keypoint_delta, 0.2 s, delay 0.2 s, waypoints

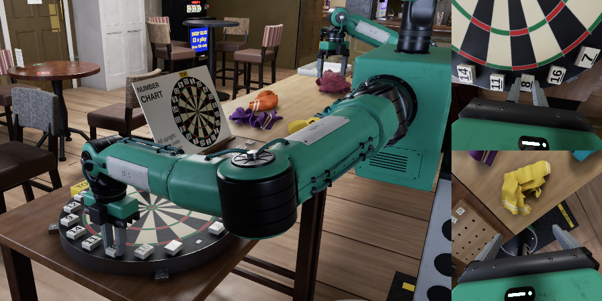R 414 291 1574, 0 100 0, 86 0 50, 110. L -225 510 732, 0 100 0, 86 0 -52, 25. Base. Camera 545, 1 37 93, 100 -2 0

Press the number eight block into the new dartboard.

R501500501 L500500501520499488484500510 B500500500
